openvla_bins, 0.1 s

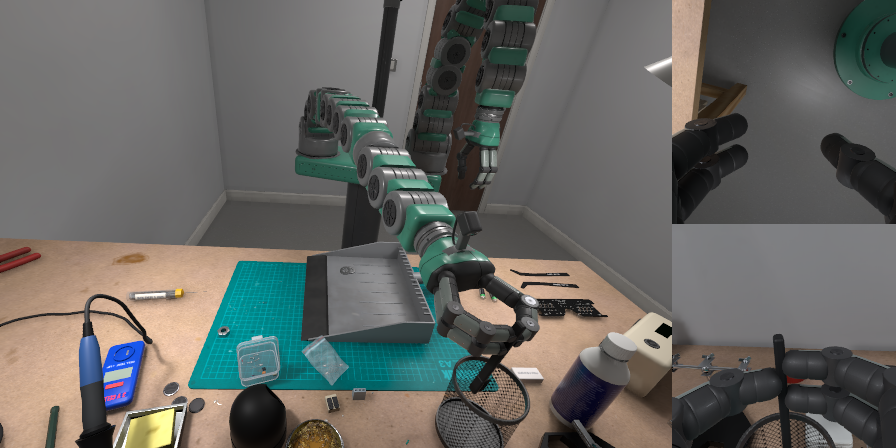R 179 124 311, 22 59 -78, -97 7 -22, 0, tips 0 -10 129, 12 7 130, -12 7 130. L 350 -119 803, -7 88 48, -24 -48 84, 48, tips 0 33 146, 12 -32 147, -12 -32 147. Camera 1214, 7 -88 -48

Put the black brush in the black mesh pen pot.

128 136 131 133 128 129 0 128 128 128 128 128 128 128 128 128 128 128 128 128 128 128 97 128 128 128 128 128 128 128 128 128
